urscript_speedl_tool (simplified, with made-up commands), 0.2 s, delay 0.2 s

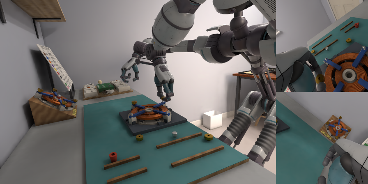R -68 191 1045, 0 100 0, -88 0 -48, 17, tips 24 32 133, 26 85 135, 9 55 92. L 104 224 682, 1 100 0, -30 0 95, 10, tips 24 -36 133, 26 -76 135, 9 -56 78. Base. Camera 313, -2 25 97, 100 9 0

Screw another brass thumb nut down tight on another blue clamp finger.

right: speedl(in_tool([-0.001, -0.002, 0.000, 0.00, 0.00, 0.00]), a=5)
right: rq_move(218)
right: set_thumb([0.000, 0.000, 0.000])
right: set_index([0.000, 0.000, 0.000])
right: set_middle([0.000, 0.000, 0.000])
left: speedl(in_tool([-0.033, 0.064, -0.002, -0.01, 0.01, -0.18]), a=5)
left: rq_move(255)
left: set_thumb([0.000, 0.000, 0.000])
left: set_index([0.000, 0.000, 0.000])
left: set_middle([0.000, 0.000, 0.000])
set_base([-0.002, -0.001, 0.00])
